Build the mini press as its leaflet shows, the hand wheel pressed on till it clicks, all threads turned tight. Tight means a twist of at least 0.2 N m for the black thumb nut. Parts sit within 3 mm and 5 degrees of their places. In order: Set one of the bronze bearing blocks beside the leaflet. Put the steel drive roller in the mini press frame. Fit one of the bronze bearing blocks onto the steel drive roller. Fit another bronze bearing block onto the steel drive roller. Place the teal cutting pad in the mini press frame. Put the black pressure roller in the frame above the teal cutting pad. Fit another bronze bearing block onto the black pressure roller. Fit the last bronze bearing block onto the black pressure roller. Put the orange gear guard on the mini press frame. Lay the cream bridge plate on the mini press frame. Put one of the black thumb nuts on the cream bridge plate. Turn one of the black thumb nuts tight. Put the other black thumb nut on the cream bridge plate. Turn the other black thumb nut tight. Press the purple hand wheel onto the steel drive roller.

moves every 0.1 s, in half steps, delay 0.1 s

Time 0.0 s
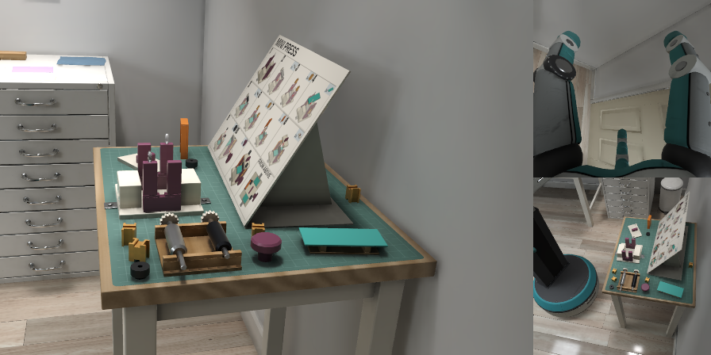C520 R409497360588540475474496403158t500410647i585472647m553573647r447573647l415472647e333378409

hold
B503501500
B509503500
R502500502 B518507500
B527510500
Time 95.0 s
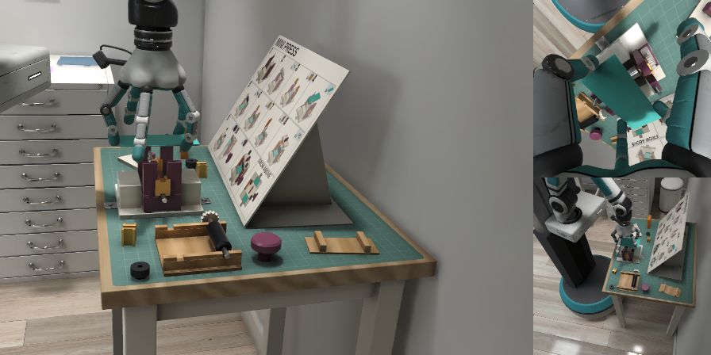C520 R457568481500600501595500531104t500439647i598468640m535548646r465548646l400468640e393428471

R498524496
R498536498502500502500
R498542498
R498540498
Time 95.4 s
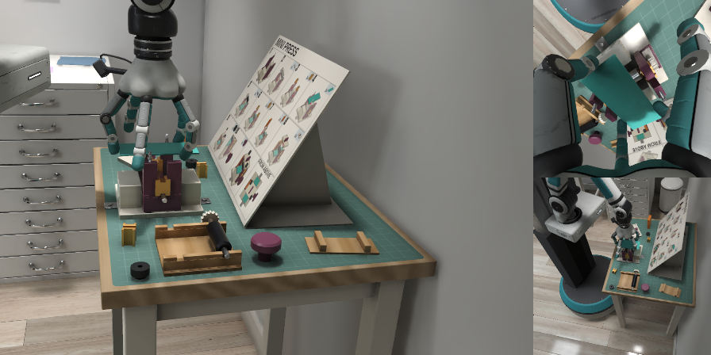C520 R457575481498600501595501531104t500439647i598468640m535548646r465548646l400468640e401430472

R498534500
R498526500
R498518498
hold
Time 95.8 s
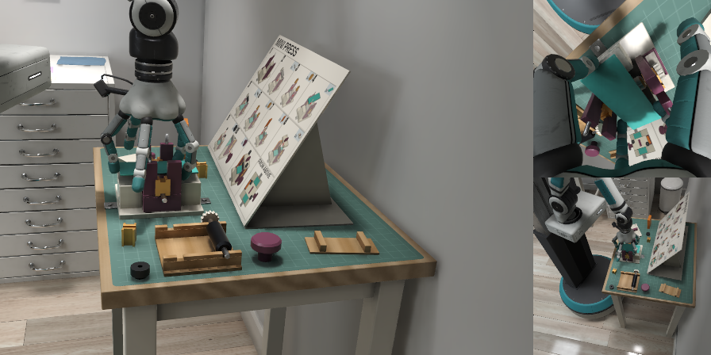C520 R457582481498600501595501531104t500439647i598468640m535548646r465548646l400468640e407432473

R498500498
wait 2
Rt500501500m497499500r503499500l498499498
Rt500499500m500500501r501500500l499500500
Rm500501500r500501500
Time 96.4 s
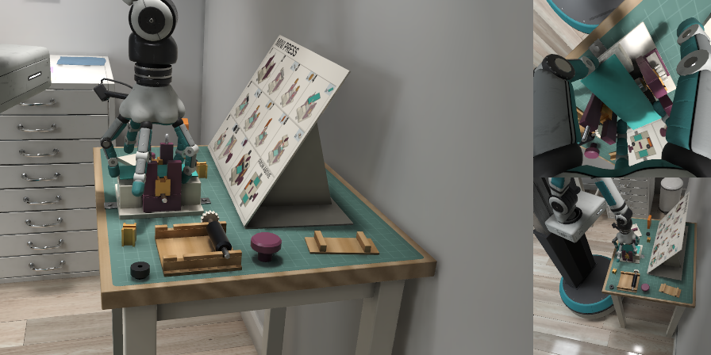C520 R457582481499600501595501531105t500439647i598468640m536548647r465548646l402468641e407432473

Rt500499500m500501500r499501500
Rt500499500r499501500
Rt500498500m500501500r499501500l501500501
Rm501502500r499503500
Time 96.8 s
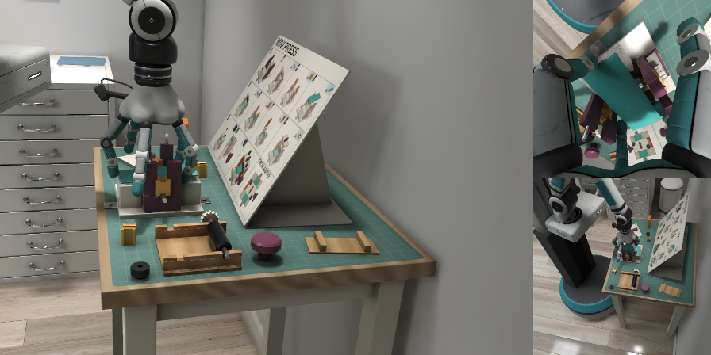C520 R457582481499600501595501531107t500437647i598468640m536549647r463549646l400468640e407432473

Rr499503500l501500501
Rr499503500l500500499
Rr499501500l499500499
Rl499500499
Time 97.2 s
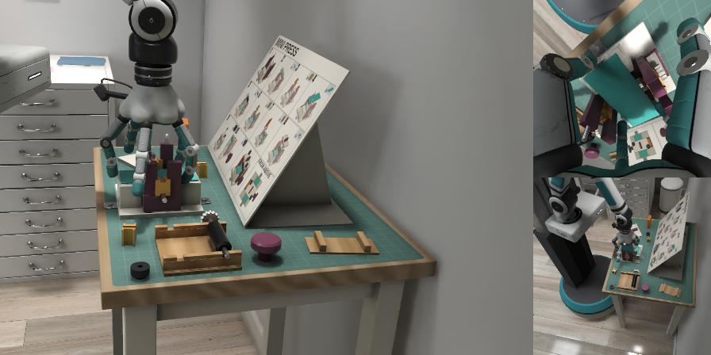C520 R457582481499600501595501531111t500436647i598468640m537551647r463552646l401468641e407432473

Rr500499500l501500501
hold
hold
R498478498t500503500i515495489m498497500r503497501l486495488
R498454498t500507500m496495500r505494501
